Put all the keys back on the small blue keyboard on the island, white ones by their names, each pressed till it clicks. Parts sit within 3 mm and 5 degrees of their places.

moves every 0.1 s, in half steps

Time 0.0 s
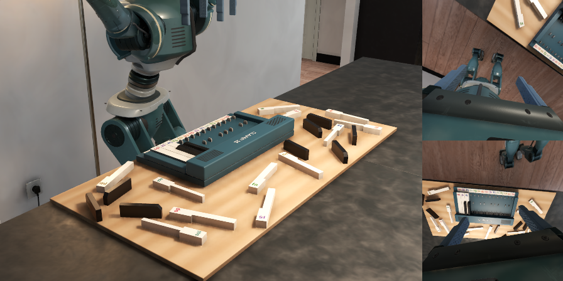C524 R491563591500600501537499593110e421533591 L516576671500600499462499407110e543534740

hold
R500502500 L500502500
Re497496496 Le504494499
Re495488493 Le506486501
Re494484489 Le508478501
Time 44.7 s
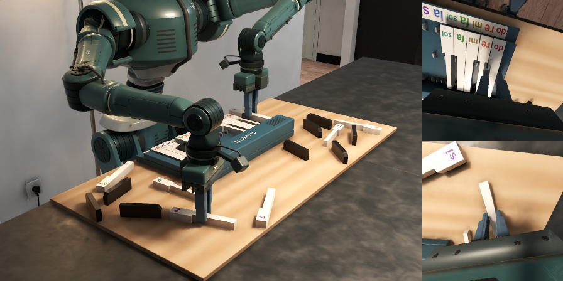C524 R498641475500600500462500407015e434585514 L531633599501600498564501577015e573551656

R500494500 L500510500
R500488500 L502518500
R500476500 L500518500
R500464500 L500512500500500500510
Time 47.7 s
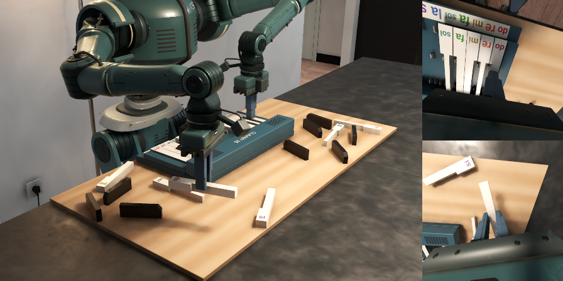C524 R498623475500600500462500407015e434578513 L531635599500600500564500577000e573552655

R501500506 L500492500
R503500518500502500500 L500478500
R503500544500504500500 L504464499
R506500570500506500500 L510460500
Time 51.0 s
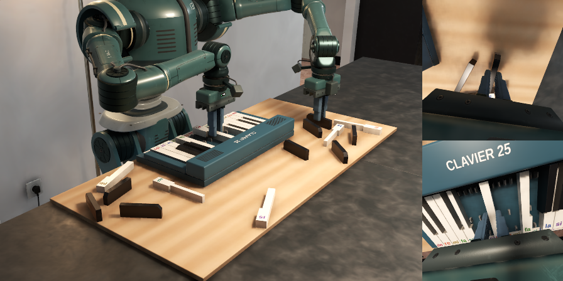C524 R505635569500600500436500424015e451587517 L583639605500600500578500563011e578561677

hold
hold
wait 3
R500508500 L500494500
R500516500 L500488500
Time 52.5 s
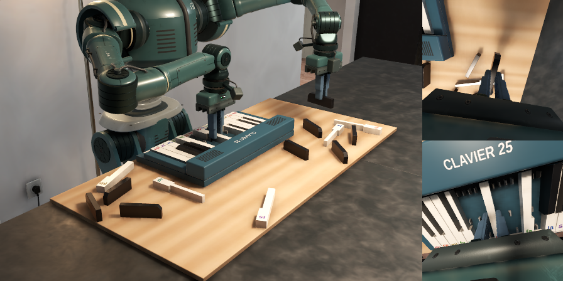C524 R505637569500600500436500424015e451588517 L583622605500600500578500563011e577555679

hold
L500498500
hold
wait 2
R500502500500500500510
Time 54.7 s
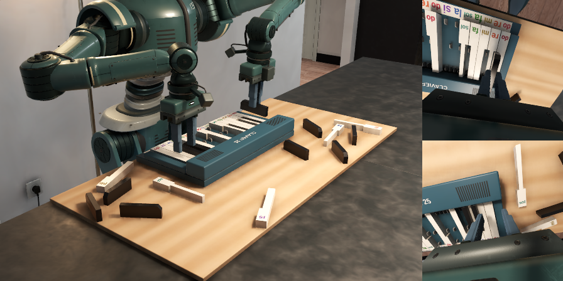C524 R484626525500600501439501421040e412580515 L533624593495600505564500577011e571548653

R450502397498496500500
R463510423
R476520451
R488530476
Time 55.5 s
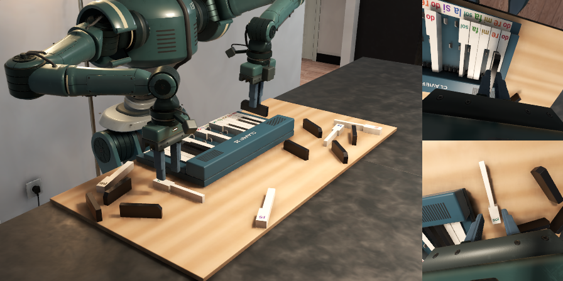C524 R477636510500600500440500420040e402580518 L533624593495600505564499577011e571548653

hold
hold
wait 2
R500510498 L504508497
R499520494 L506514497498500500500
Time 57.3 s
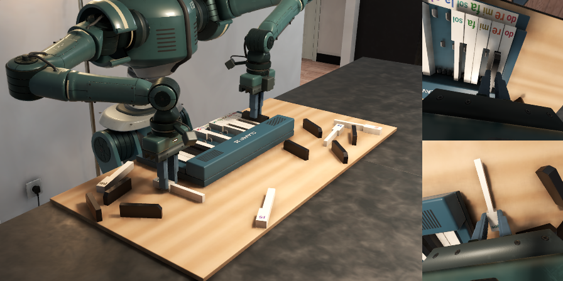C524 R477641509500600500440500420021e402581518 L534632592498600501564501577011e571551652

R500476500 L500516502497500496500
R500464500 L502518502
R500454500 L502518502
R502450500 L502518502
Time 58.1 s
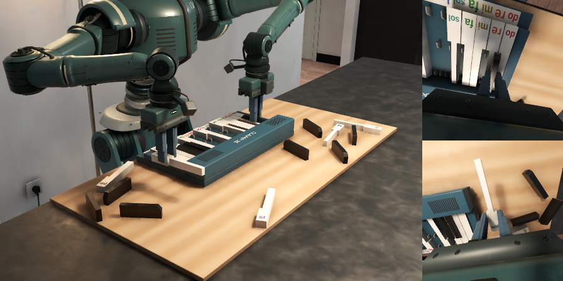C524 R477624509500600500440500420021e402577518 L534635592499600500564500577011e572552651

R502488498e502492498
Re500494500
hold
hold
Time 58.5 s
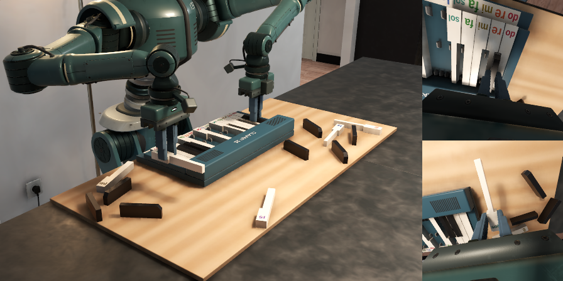C524 R477623509500600500440500420021e402577518 L534635592499600500564501577011e571551651

R502502510 L500502500500500500510
R504502526 L500502500500500500506
R508500558500502500500
R511500589 L500496500
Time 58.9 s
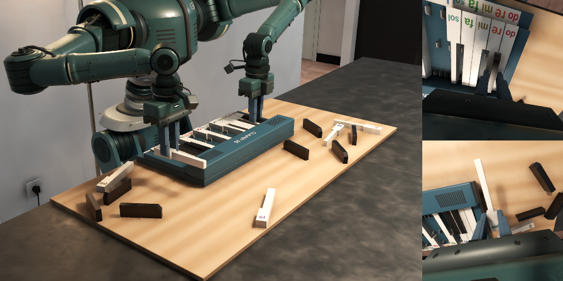C524 R478623517500600500439500421021e403577518 L534635592499600500564500577017e571551651

R515500613500504500500 L500488500
R517502627 L502478500
R516502629502504498500 L504468499
R515502623502504498500e560502486 L512464498500504500500
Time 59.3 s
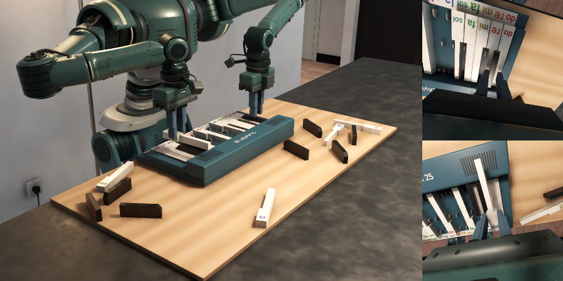C524 R481624543501600499437500422021e410579515 L534630592499600500565501576017e571549653

R511502600500504500500e560502486 L538472498500514500500
R508502572 L569484499500524500513
R506502537 L597494498500534500500
R502504514 L615500497500542500500
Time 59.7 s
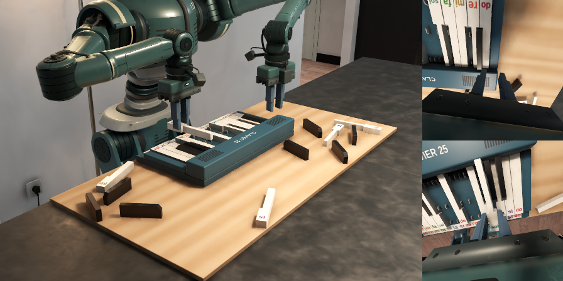C524 R482624556501600498436499423021e421579514 L550626592500600500578500562030e573550659

L623506495500544500500
L619512496500544500500
L595522498500536500500
L567528499500526498500
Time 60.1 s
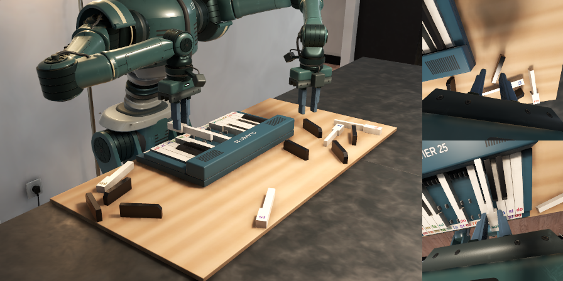C524 R482625556501600499436499423021e421580514 L573630591499600500592501539030e576556664

L534528498500514498500
L512522498
hold
L500504500
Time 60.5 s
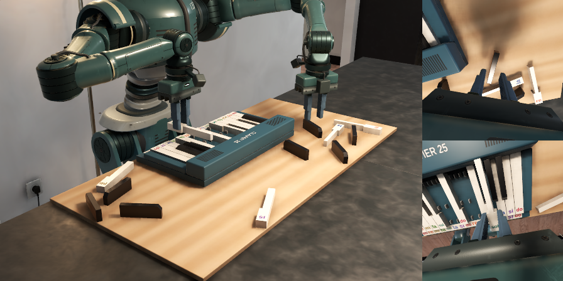C524 R482625556501600499436499423021e421580514 L576633591500600500594500535030e577559664

hold
hold
R504516497 L500512498
R507530495500502500500 L500522498
R505532495 L498526498502502500500
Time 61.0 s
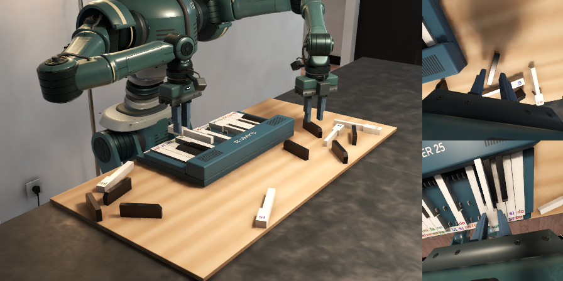C524 R483628556501600499436499423021e421581514 L575636591500600500594500535030e577560663

R502524498500500500500 L500522500
R498518500 L500516500500500500500
R500516500 L500510500500500500470
R500516500 L500504500500500500500
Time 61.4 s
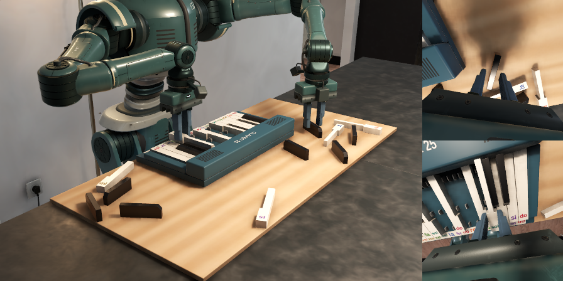C524 R483632555500600499436499423021e420583514 L575639591500600501594500534029e577562662

R500514500
R500508500
hold
hold
hold
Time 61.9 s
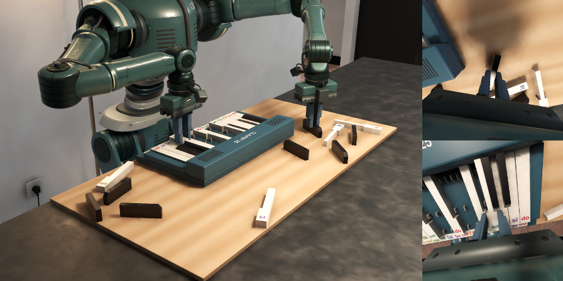C524 R483634555501600499436500423021e420584514 L575639591500600501594500534011e577562662

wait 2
R500502500 L500494500
R500506500 L500488500
R500508500 L500476500
R500508500500500500510 L500464500e497478505
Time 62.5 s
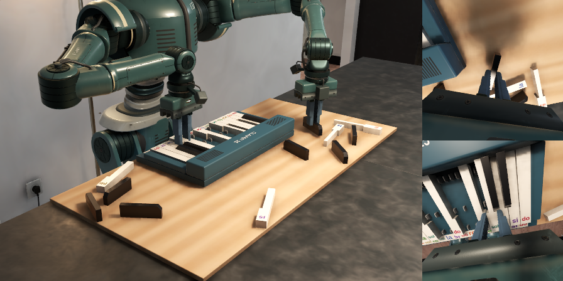C524 R483635555501600499436499423021e420584514 L575637591500600500594500534011e577561663

R500504500500500500506 L500454500e496474503
R500502500 L500450498e495472507
R502500502 L502450498
R500496500 L500456500
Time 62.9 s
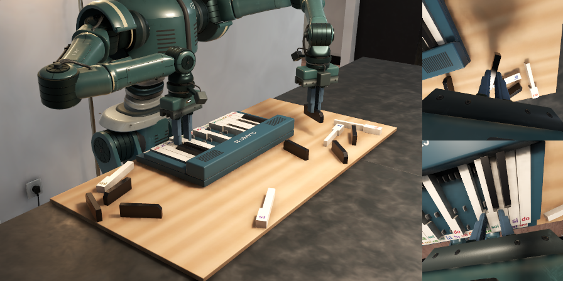C524 R483635555501600499436500423027e420584514 L575627591500600500594500534011e576555664

R500484500 L500464500
R502476500500500500473 L500476500
R515482493
R530492485 L500498500
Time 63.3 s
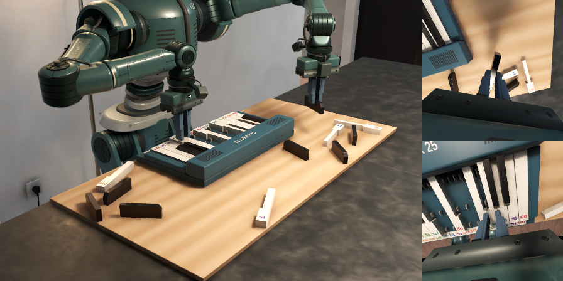C524 R484631555501600499436500423009e421583514 L575621591500600500594500534011e575553665

R535498480502500502500
R531500481
R520502488
R508506497 L500500500
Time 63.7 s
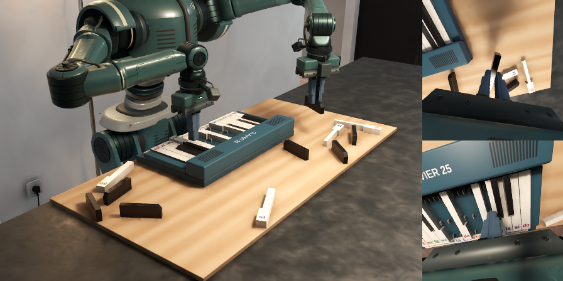C524 R491631551500600500436500423000e426584514 L575621591500600501594500534011e575553665

R500514500
R498522500
R498522500
R498518500
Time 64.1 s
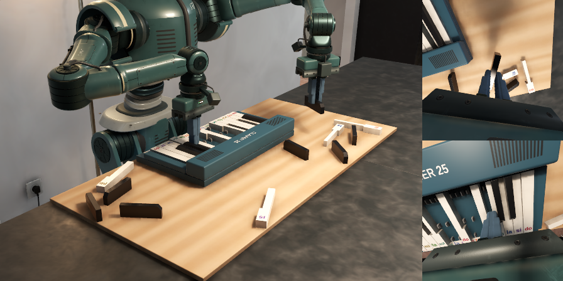C524 R491634551500600500436500423000e425585514 L575621591500600500594500534011e575553665

R498518500
R498518498
hold
hold
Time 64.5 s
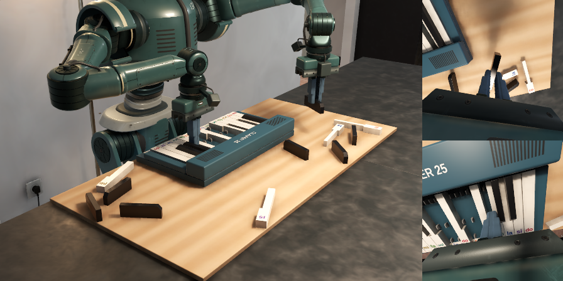C524 R491635551500600500436500423000e425585514 L575621591500600500594500534011e575553665

R498512500
R498506500
hold
hold
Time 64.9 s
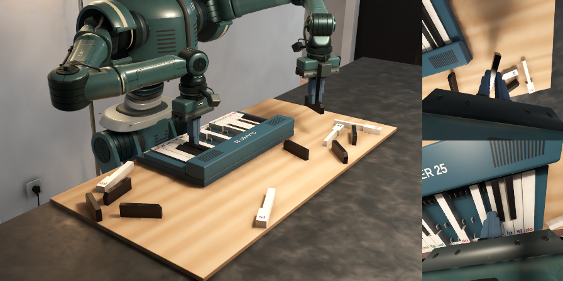C524 R491635551500600500436500423000e425585514 L575621591500600501594500534011e575553665

hold
hold
R500492500 L498498498500504500500
R500476500e499482496 L492498499500514500500
R499462496 L478498500498536500500
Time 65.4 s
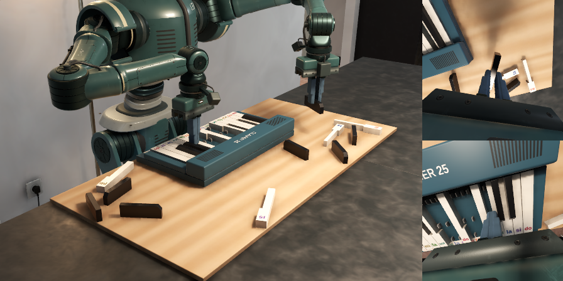C524 R491633551500600500436500423000e426584514 L575621591500600501595500530011e575553665

R492460491500502500500 L464498500498558500500
R479472473500506500500 L451500498500578500500
R461486450500510500530 L442500496500592498500
R441496425500514500500 L438500494500600498500
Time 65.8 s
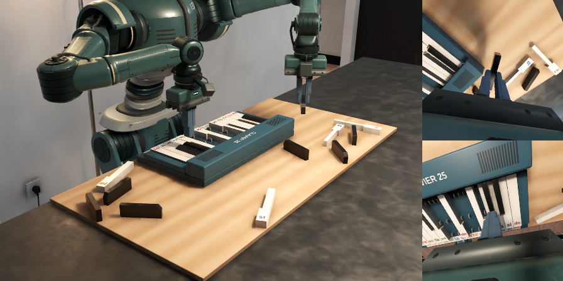C524 R486627546500600500433500426000e418580514 L565621590501600500597499478011e576554664

R423498407500516500500 L437498497500602500500e495496485
R416500397500518500500 L437500499500602500500
R413500393500520500500 L437500497500604498500
R413500391498520500500 L437500497502604498500
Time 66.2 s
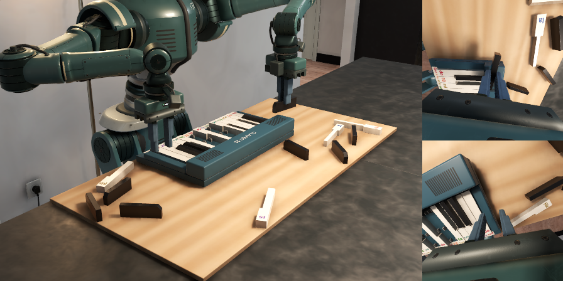C524 R470627525500600501424501435030e394576521 L552621590502600498556497417011e575554661

R413500391498520500500 L439500496502602498500
R413500393498520500500 L439500496502602498500e491500473
R413500395498520500500 L439500496502602498500e491498473
R418504400498518502500 L441500498502596498500e489500469
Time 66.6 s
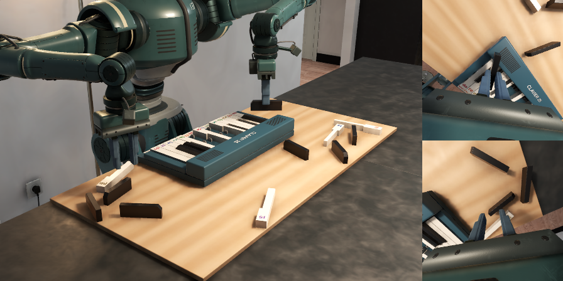C524 R452627502501600500415501447030e381572529 L539621589503600497485498401011e573554655

R423508407498516502500 L447502497504586497500e491502471
R444518430498512500500 L461506496502566498500
R462526454498508500500 L473512498502544498500
R482528477 L486516500500524500500
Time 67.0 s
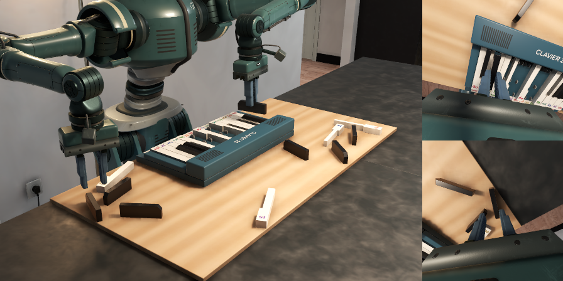C524 R440630487501600500411501455030e379571532 L530622588504600496439500421011e572555650

R495522493500502502500 L496514501
R502514500 L500508500
L500504500500500500500
hold
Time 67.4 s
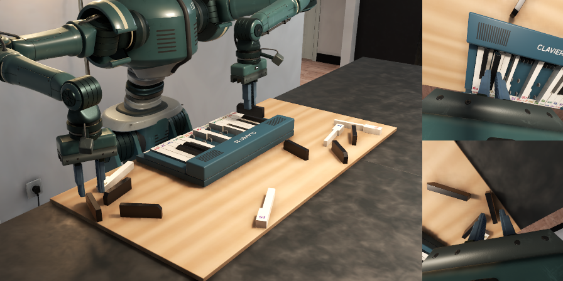C524 R439633486500600500410500456030e379571531 L529624588504600496436499423011e572556650

hold
R502510498 L500508500500500498500
R503520493 L500516500498500498500
R501526494 L500522500498500498500
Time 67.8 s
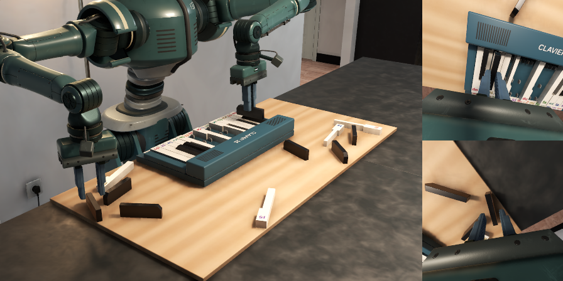C524 R439635485500600500410500456030e380572531 L529626588505600496436500423011e572557649

R502522498 L500520502
R500516500 L500518502
R500510500498502498470 L500516500
L502516498503500504500
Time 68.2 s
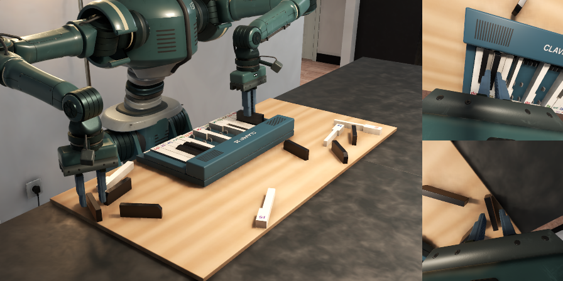C524 R440639485500600500410500457029e380572530 L529630588505600495436499423011e572559649

R500500500500500500500 L500514500505500505500
L500510500
hold
L500500500
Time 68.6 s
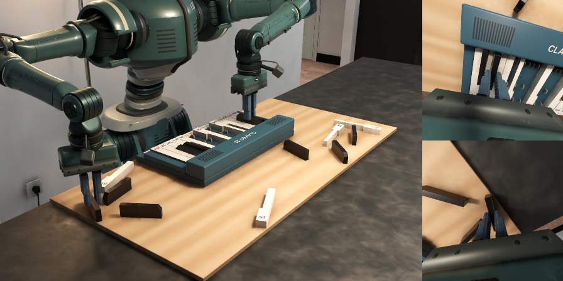C524 R440639485500600500410500457011e380572530 L529632588503600497436500423011e572561648

hold
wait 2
R500496500 L500506500503500504500
R500488500 L500512500503500506500
R500476500 L502516500
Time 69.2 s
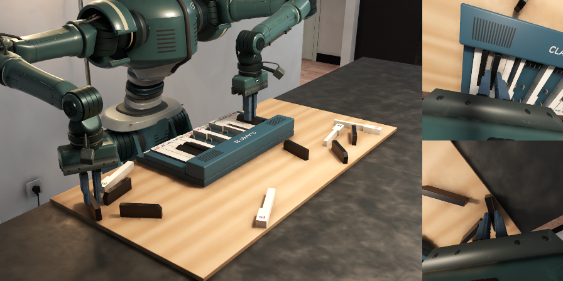C524 R440638485500600500410500457011e380572530 L529633588501600498436499423011e572562648

R500464502 L500518500
R500454500 L500520502
R502450500 L500520502
R502450500 L500516502
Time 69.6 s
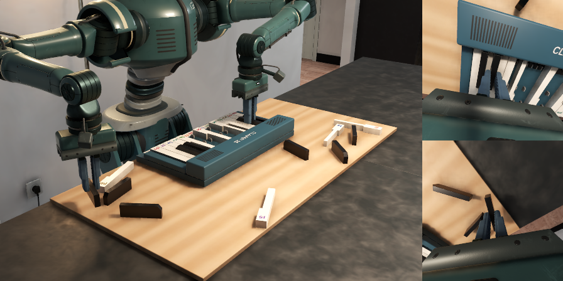C524 R440629485500600500410500456011e379571531 L529635588501600498436499423011e573563648

R502456500 L500514502
R502466498 L498510500
R502478498 L498506500
R500490500 L498504500
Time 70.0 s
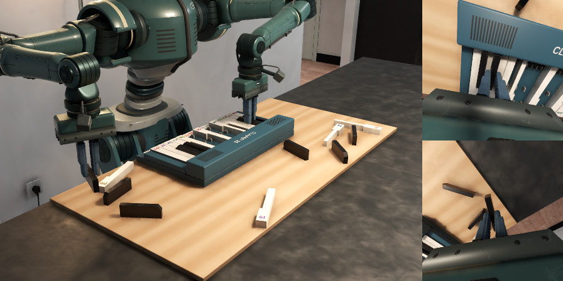C524 R440621485500600500410500456011e379571531 L529635588501600498436499423011e572563648

R500496500
hold
hold
R505500505 L500502500502500502510
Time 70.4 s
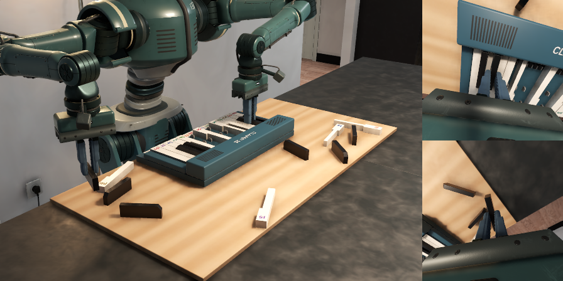C524 R440621485500600500410500456011e379571531 L529635588501600498436499423011e572563648

R515500514500498500500 L500502500502500502503
R532500533500494500500 L500500500
R552500554500488500500 L500498502
R572500579500484502500 L502488502
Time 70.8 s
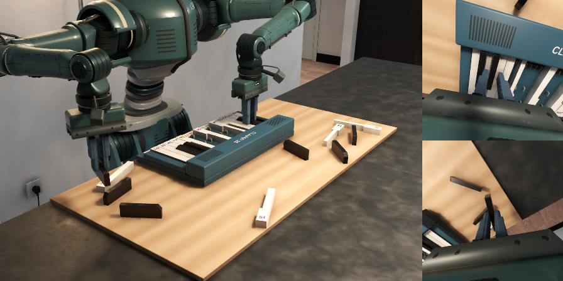C524 R446621492500600499412500453011e380571530 L529635588500600499436499423019e572563648

R585500593502482502500 L502476502
R590500598502482502500 L504466499
R592500600502482502500e560516459 L510464500
R592502602500480502500e576514457 L533474503500498500500
